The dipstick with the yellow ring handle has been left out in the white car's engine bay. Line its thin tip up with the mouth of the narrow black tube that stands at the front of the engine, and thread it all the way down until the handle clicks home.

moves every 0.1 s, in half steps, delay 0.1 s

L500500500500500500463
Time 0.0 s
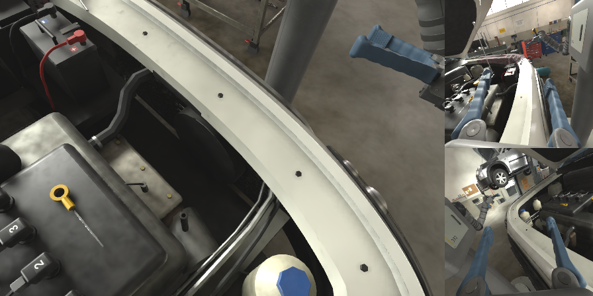C560 R474586466532512406407523471124e503633565 L567584355420507560557539572124e654632370

L494502498500498498500
L484506494500496496500
L464514484502490494500
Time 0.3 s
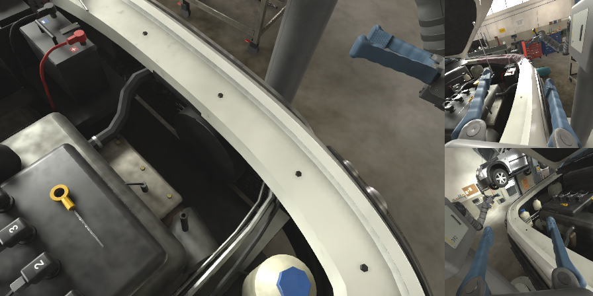C560 R474586466532512406407523471124e503633565 L566584355420507560557539572123e654632370

L440522473504484488500
L412532461506478484500
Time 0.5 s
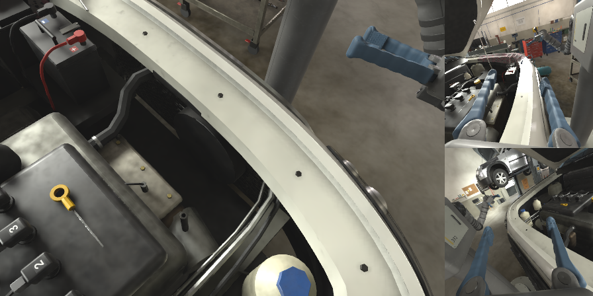C560 R474586466532512406407523471124e503633565 L563585353419508558556537574087e653632369

L391542451506472478500
L377548446508468476500e460502470
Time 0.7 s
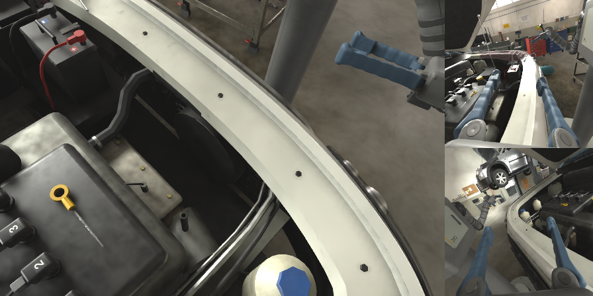C560 R474586466532512406407523471124e503633565 L556588351416511553554533577087e651632367

L373550442508464476500e454502465
L373550442508464476500e450500463
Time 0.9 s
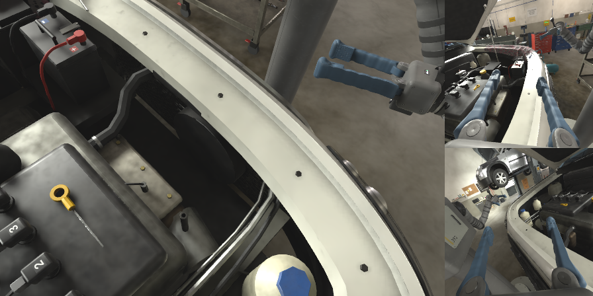C560 R474586466532512406407523471124e503633565 L546592346413516547549528582087e647632364

L373548442506464476500e449496459
L373548442506464476500e443492455
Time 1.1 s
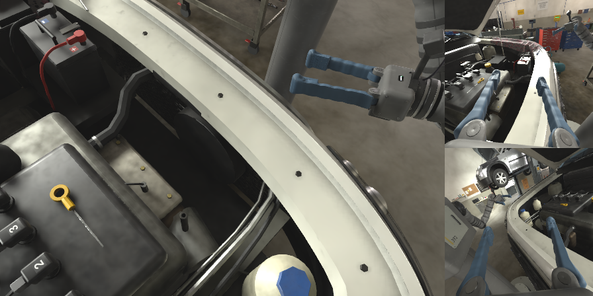C560 R474586466532512406407523471124e503633565 L536596342410521539543523587087e643632360

L373548442506464474500e437490453
L373550440508464474500
